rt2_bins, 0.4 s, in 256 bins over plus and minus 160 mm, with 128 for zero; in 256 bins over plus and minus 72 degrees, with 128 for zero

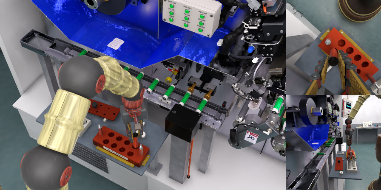R 509 209 129, -1 -1 -100, -88 48 0, 23. Base. Camera -29 -457 1428, 42 47 -78, 73 -68 -2

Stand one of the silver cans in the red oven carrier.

0 129 131 116 128 128 128 217 128 128 128
